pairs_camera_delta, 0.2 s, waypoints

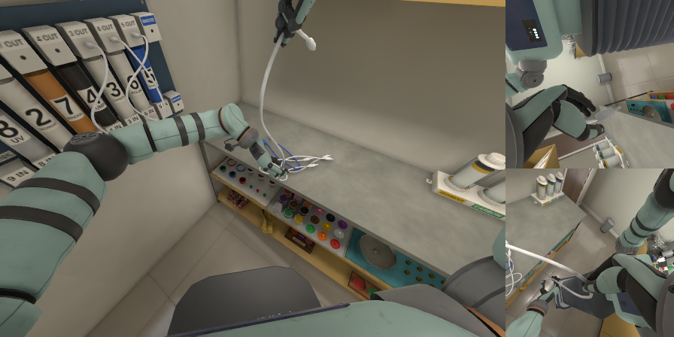R 41 -192 242, -18 44 88, 70 69 -20, 0, tips 11 39 105, 14 45 106, 5 38 53. L 83 -3 506, 75 29 59, -25 -70 66, 25, tips 13 -20 104, 18 -58 105, 3 -58 105. Base. Head -8 48. Camera 1491, 0 -65 -76

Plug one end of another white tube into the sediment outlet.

R: position x=+0 y=+0 z=+0 thumb thumb_x=+6 thumb_y=+30 thumb_z=-15 index index_x=+6 index_y=-29 index_z=-16 middle middle_x=+0 middle_y=-1 middle_z=+0 | L: position x=-7 y=-2 z=-5 grip=+1 thumb thumb_x=+0 thumb_y=+1 thumb_z=-1 index index_x=+0 index_y=+0 index_z=+0 middle middle_x=+0 middle_y=+0 middle_z=+0 | base forward=+0 left=+0 turn_left=+0.0 | head pan=+0.1 tilt=-0.1
